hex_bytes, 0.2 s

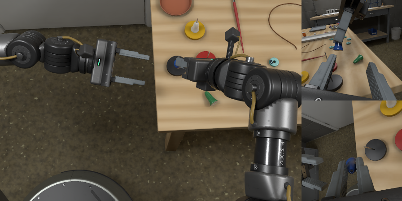R 85 780 331, -49 72 49, 87 47 16, 16. L -18 796 318, 98 9 -15, -17 35 -92, 52. Camera 1731, 0 96 29, 100 0 0

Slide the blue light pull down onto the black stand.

86581286E69C72C7C9FF6800800800800800800866
